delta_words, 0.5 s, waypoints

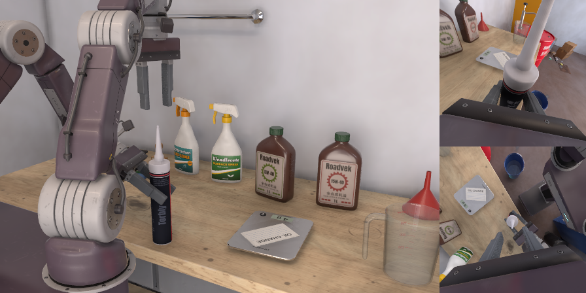R -146 191 995, 0 100 -1, -74 -1 -67, 50. L -133 416 992, 79 57 -21, -26 0 -97, 48. Camera 546, 0 29 96, 100 0 0

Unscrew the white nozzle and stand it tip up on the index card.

R right 1 down 27 cw 32 L up 1 tipaway 0 close 6
